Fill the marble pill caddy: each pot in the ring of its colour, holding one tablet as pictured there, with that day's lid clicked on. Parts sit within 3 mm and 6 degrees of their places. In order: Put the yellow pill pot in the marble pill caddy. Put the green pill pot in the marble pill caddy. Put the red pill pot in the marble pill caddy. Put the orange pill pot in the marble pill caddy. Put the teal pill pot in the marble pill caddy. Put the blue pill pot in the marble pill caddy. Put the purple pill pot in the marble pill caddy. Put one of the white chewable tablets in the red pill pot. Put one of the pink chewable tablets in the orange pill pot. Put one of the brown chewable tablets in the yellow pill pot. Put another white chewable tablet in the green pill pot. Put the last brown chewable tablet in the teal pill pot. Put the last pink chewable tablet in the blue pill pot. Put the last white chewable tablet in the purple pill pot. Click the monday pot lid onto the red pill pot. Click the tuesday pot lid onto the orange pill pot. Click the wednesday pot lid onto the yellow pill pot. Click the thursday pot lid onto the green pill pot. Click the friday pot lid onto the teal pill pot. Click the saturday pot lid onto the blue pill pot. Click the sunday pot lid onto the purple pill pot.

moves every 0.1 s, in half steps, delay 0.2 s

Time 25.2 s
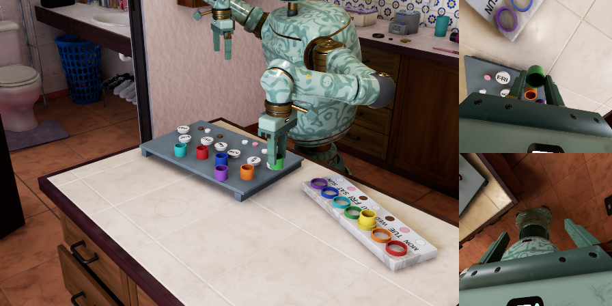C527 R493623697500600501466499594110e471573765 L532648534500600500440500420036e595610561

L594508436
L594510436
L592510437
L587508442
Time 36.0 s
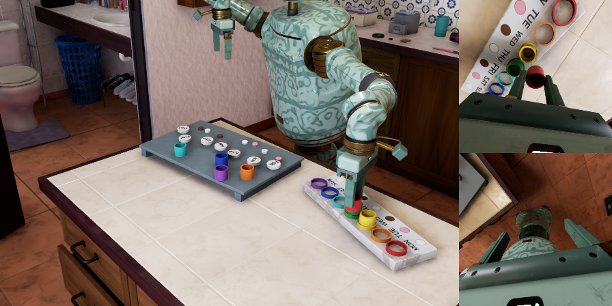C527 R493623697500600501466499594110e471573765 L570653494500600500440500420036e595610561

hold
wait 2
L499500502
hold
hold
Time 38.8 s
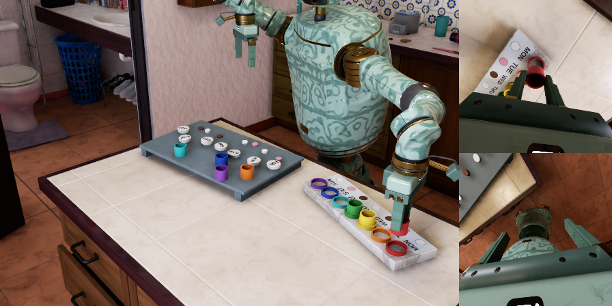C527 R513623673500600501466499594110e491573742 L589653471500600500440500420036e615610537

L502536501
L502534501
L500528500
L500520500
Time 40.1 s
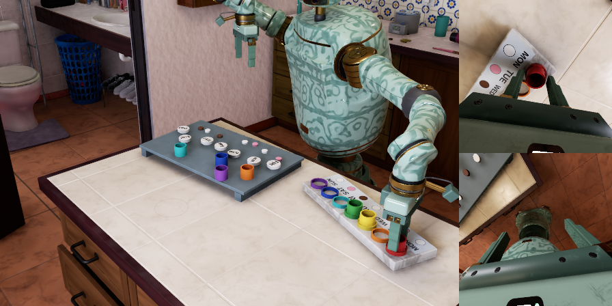C527 R513623673500600501466499594110e491573742 L589665470500600500440500420046e616611538

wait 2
L500482500
L498462504
L482446520
L463440540500500500507
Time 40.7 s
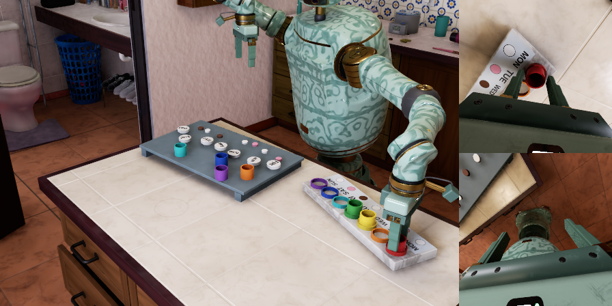C527 R513623673500600501466499594110e491573742 L589665470500600500440500420046e616611538

L443456559
L429476575
L423488583
L420492584
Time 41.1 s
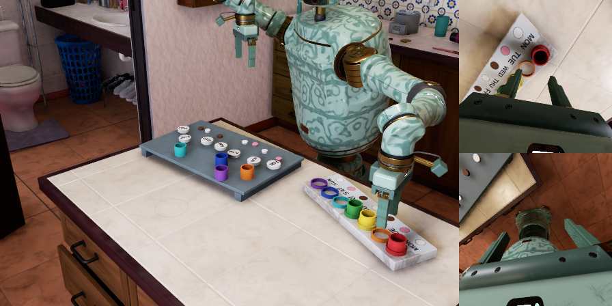C527 R513623673500600501466499594110e491573742 L582653477500600499440500420053e620609539

L421494582
L421494582
L420496584
L420498584
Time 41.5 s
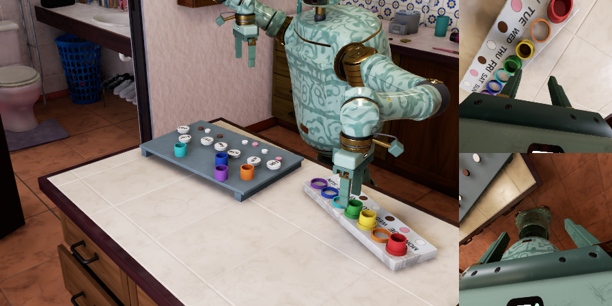C527 R513623673500600501466499594110e491573742 L565651494500600499440499420053e621608539

L421500582
L421500582
L421502582e444512491
L421504582
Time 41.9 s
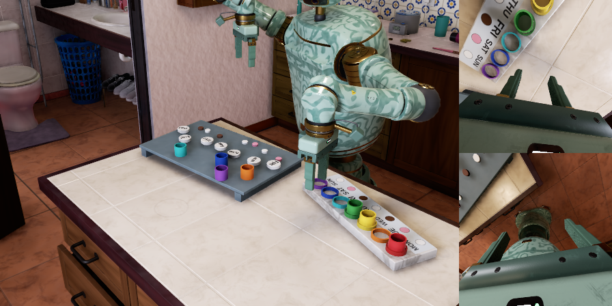C527 R513623673500600501466499594110e491573742 L548650511500600499440499420053e614611537

L422506580502500501500
L425510579
L426510578
L431506571
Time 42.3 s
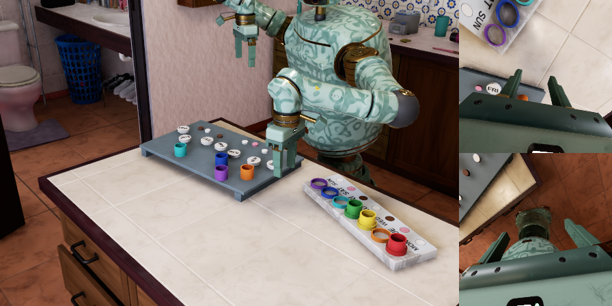C527 R513623673500600501466499594110e491573742 L531651528500600499441500420053e601614536

L440504560
L455506549
L468504534
L481502522
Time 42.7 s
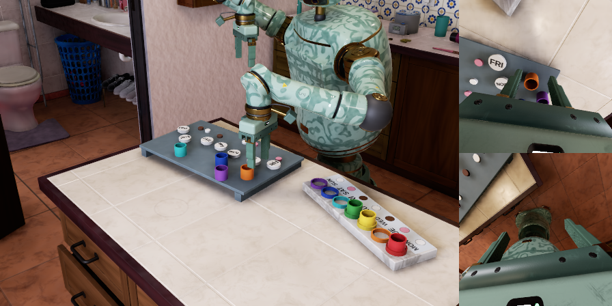C527 R513623673500600501466499594110e491573742 L516653543500600499441500420053e586616537

L490500511
hold
hold
hold
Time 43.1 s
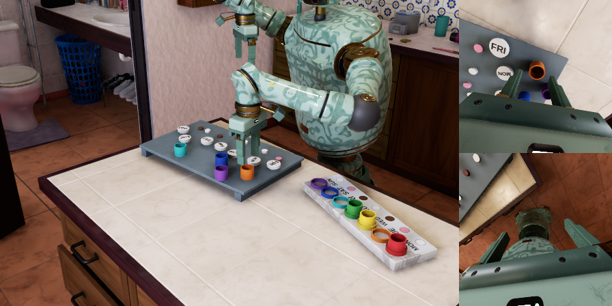C527 R513623673500600501466499594110e491573742 L511654548500600500441500420053e580617538

hold
L499510497
L497522496
L499532497
L501534498
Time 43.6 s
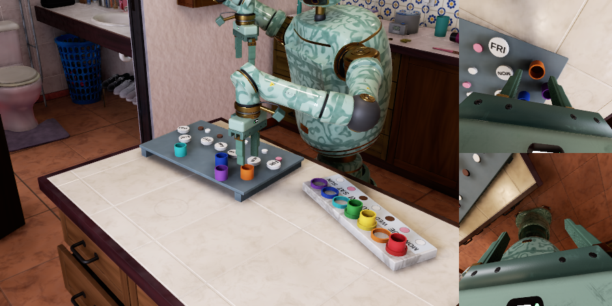C527 R513623673500600501466499594110e491573742 L511655548500600500441500420053e580617538

L502526501
L502516501
L500508500
hold
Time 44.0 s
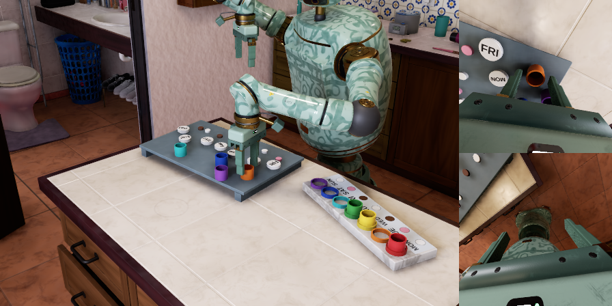C527 R513623673500600501466499594110e491573742 L510661548500600500441500420053e581620538

hold
L502498501500500500481
hold
hold
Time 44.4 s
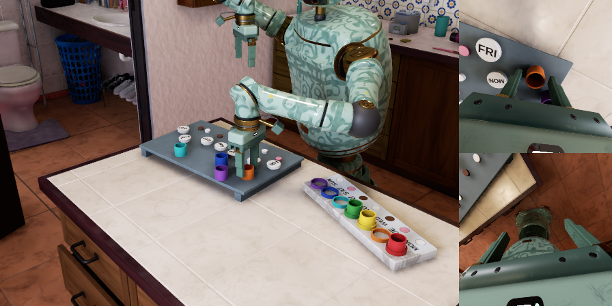C527 R513623673500600501466499594110e491573742 L510663548500600500441500420053e581621538

hold
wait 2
L500482500
L503462499
L517440488
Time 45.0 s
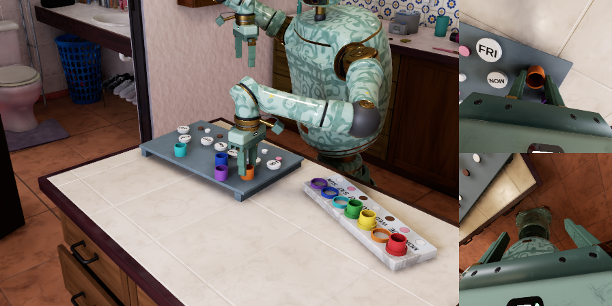C527 R513623673500600501466499594110e491573742 L510663548500600500441500420036e581621538

L533430472
L557448450
L576476434
L584490425
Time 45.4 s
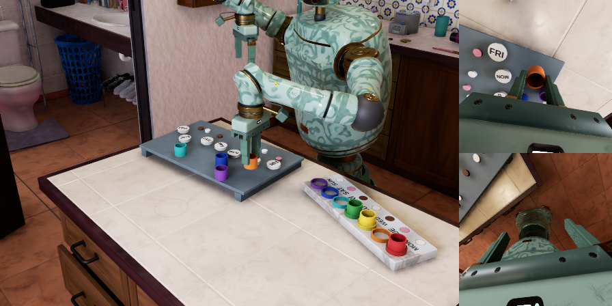C527 R513623673500600501466499594110e491573742 L514651545500600500440500420036e583615537

L585494423
L584496425
L584498425
L584500425
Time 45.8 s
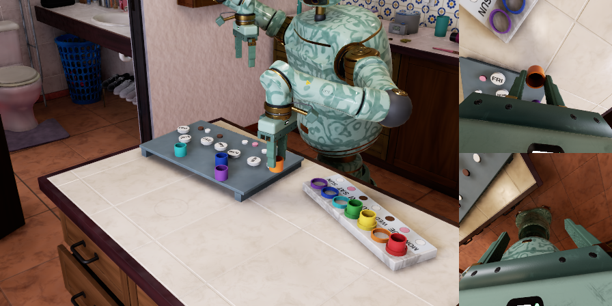C527 R513623673500600501466499594110e491573742 L531648530500600500440500420036e600613536

L584502425
L584504425
L585506423
L585510423
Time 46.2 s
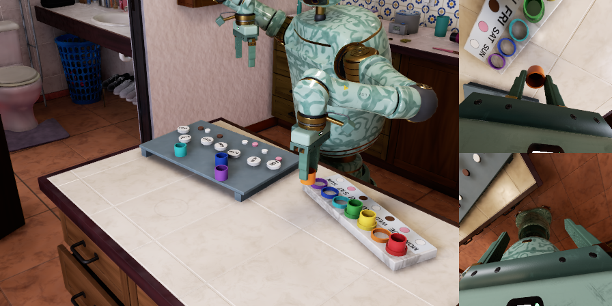C527 R513623673500600501466499594110e491573742 L549648514500600500440500420036e615610538

L584512425
L581512428
L577512430
L563510441
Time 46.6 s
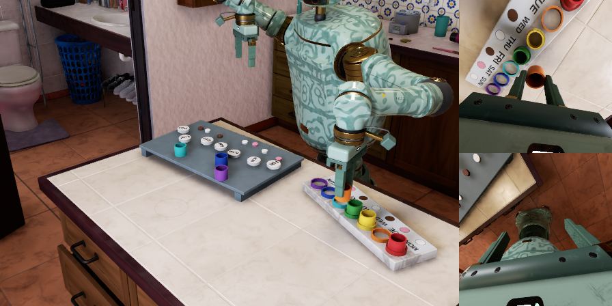C527 R513623673500600501466499594110e491573742 L567650497500600501441500420036e624607540

L551506453
L535504468
L523502480
L511502490
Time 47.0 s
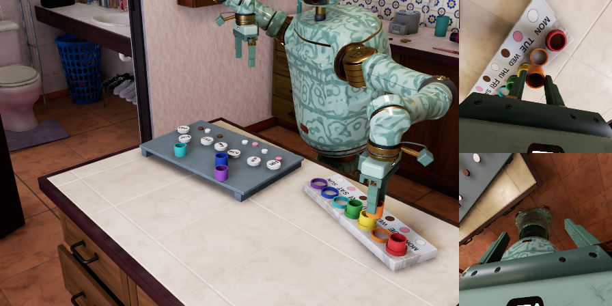C527 R513623673500600501466499594110e491573742 L581653485500600501441500420036e626607541

hold
hold
hold
L500510500
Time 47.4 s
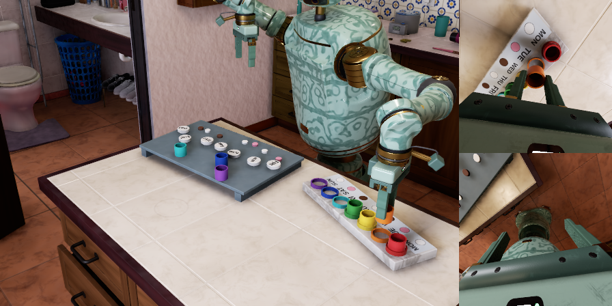C527 R513623673500600501466499594110e491573742 L584653482500600500441500420036e626607541

L501522498
L501532498
L500536500
L500534500
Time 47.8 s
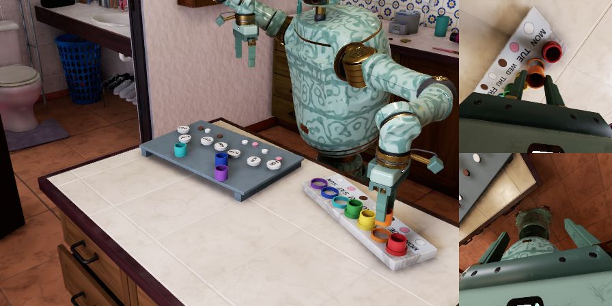C527 R513623673500600501466499594110e491573742 L584656482500600500441500420036e626607541

L502528501
L500518500
L500510500
L499506502
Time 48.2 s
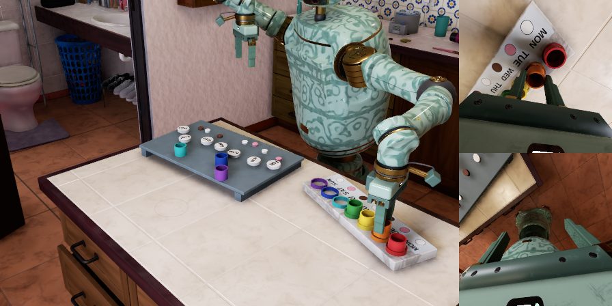C527 R513623673500600501466499594110e491573742 L584663481500600500441500420036e626607541

hold
L502498501
hold
hold
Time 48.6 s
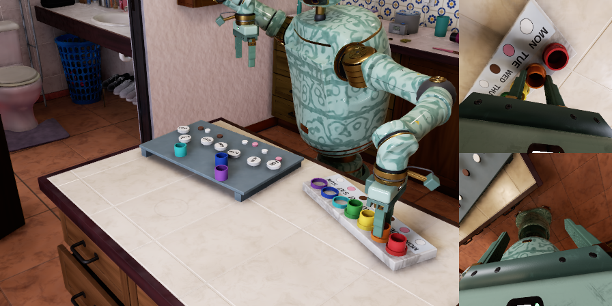C527 R513623673500600501466499594110e491573742 L584665482500600500441500420036e626607541

hold
L500498500500502500510
hold
hold
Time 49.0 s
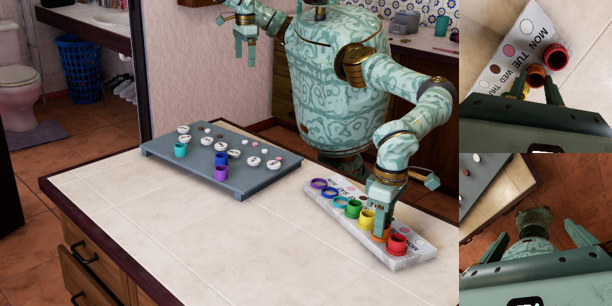C527 R513623673500600501466499594110e491573742 L584665481500600500440500420041e626607541

hold
L501500503
hold
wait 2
L500482500
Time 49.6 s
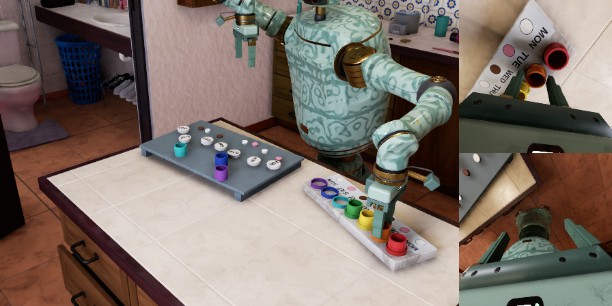C527 R513623673500600501466499594110e491573742 L584665482500600500440500420046e626607541

L496462503
L480448519
L458444538500500500507
L437458554
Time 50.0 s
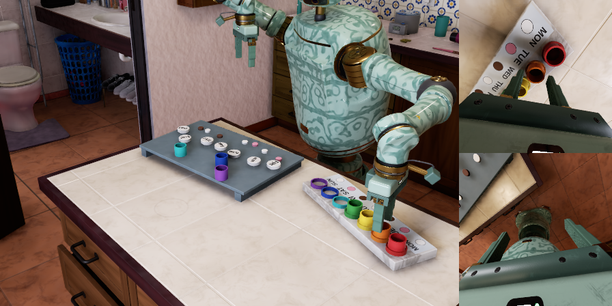C527 R513623673500600501466499594110e491573742 L583660482500600500440500420046e626607541

L422478567
L417490573
L416494575
L416494575
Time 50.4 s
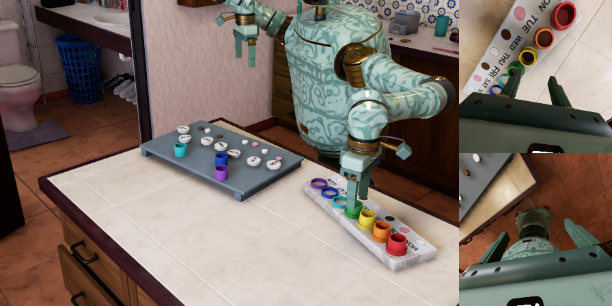C527 R513623673500600501466499594110e491573742 L569652494500600500440500420053e625607540

L416494575
L417494573
L416494575e442512486
L417494573e438508491
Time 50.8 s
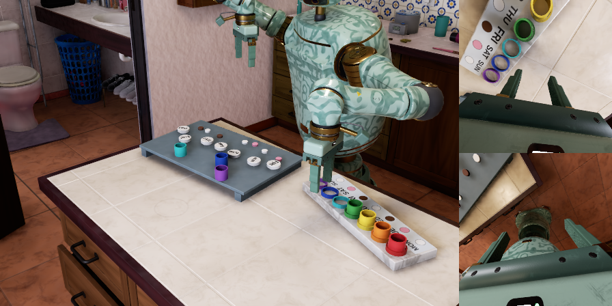C527 R513623673500600501466499594110e491573742 L551651510500600500440500420053e618610538

L415492572e428510493
L417498573e427514496
L417498573
L417500573
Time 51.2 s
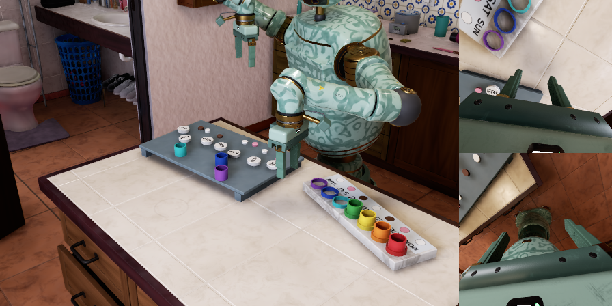C527 R513623673500600501466499594110e491573742 L532650525500600500440500420053e604612536

L415500572
L417502573
L417502573
L417502573
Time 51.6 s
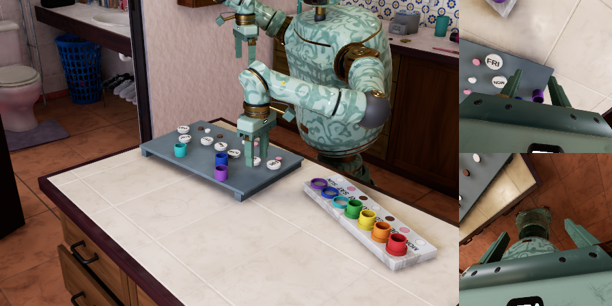C527 R513623673500600501466499594110e491573742 L514650540501600500440500420053e586614537

L415502572
L415506572
L417506573
L417506573
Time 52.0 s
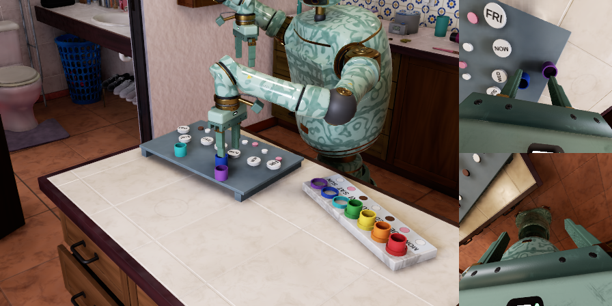C527 R513623673500600501466499594110e491573742 L496651556501600500440500420053e567614543

L417506571
L418506570501498503500e422508567
L423506565
L436506556
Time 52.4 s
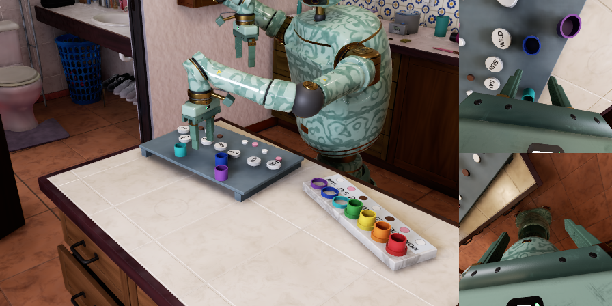C527 R513623673500600501466499594110e491573742 L478652571501600500440500420053e548614554

L448504544
L464502529
L479500517
L490500506
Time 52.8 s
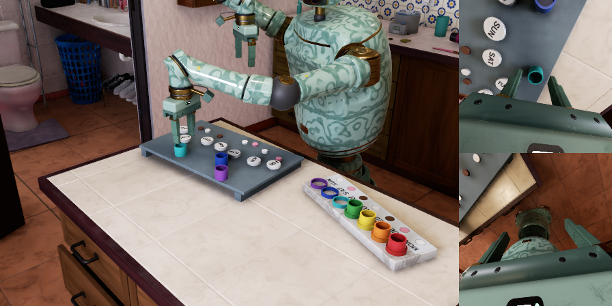C527 R513623673500600501466499594110e491573742 L465654583501600500441501420053e535614568

hold
hold
hold
hold
L499510497
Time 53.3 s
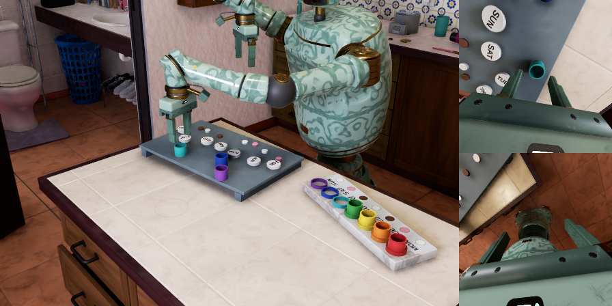C527 R513623673500600501466499594110e491573742 L462654584500600500441500420053e532614572

L499522497
L499532497
L501534498
L502526501
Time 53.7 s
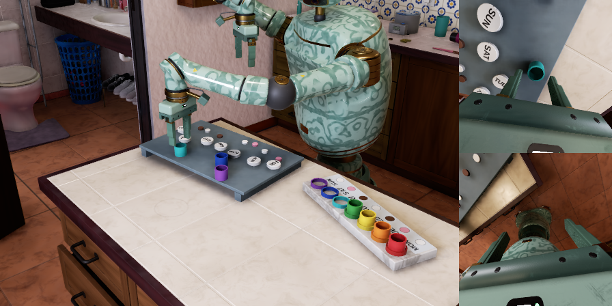C527 R513623673500600501466499594110e491573742 L462657583500600500440500420053e532615572

L502516501
L500508500
hold
hold
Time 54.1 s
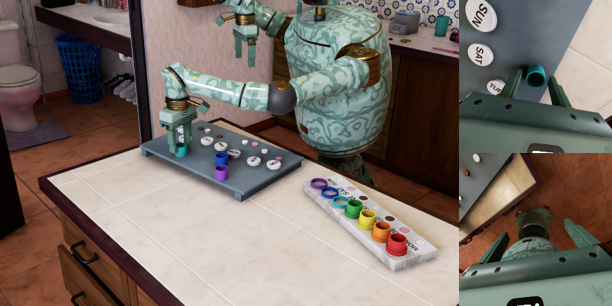C527 R513623673500600501466499594110e491573742 L462662583500600500441500420053e533619572

L502498501500500500481
hold
hold
hold
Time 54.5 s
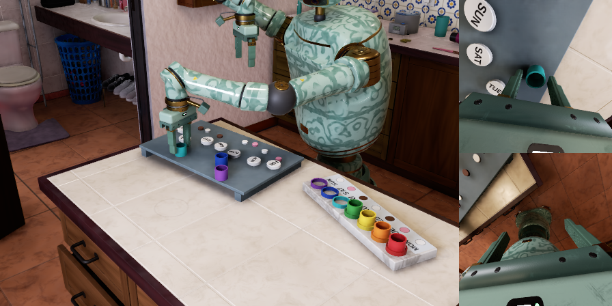C527 R513623673500600501466499594110e491573742 L462663583500600500441500420050e533619572

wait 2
L502480501
L505460498
L519438489
L540432477
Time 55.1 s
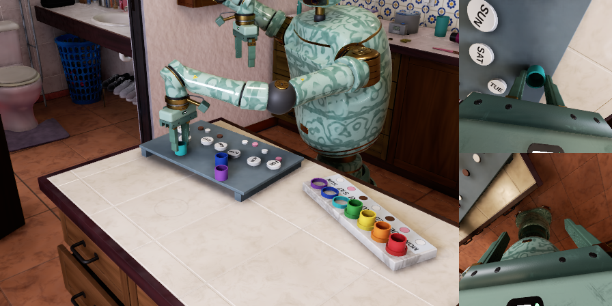C527 R513623673500600501466499594110e491573742 L462660583500600500441500420035e533618572

L567448457
L590474445
L600490439
L602494438
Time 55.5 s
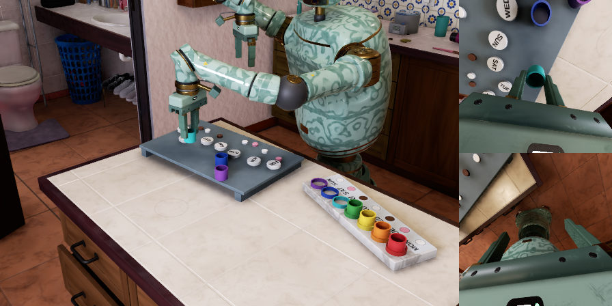C527 R513623674500600501466499594110e491573742 L472649577499600500441499420035e539612563

L602494438
L602496438
L602498438
L602500438
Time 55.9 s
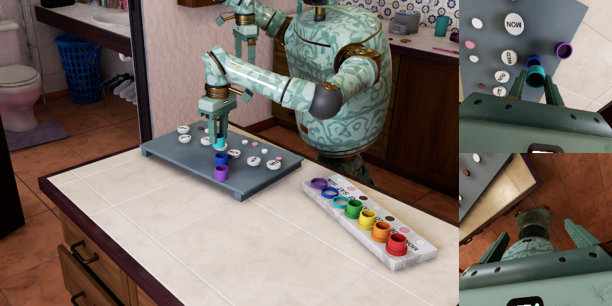C527 R513623673500600501466499594110e491573742 L493647564499600500441499420035e559612547

L602500440
L602502440
L600504439
L601508437
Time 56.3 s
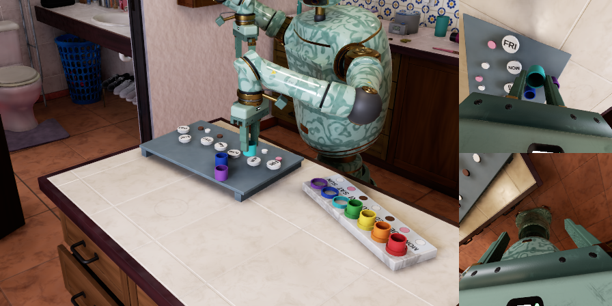C527 R513623673500600501466499594110e491573742 L515647551499600500441500420035e581612538

L601508437
L600510439
L599510441
L597512440
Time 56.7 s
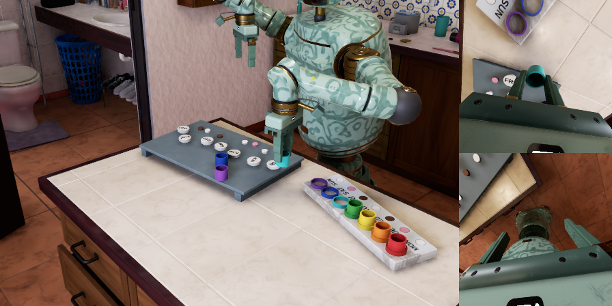C527 R513623673500600501466499594110e491573742 L533649539499600500441500420035e604611536

L594512441
L591512444
L578508453498500499500
L562506463
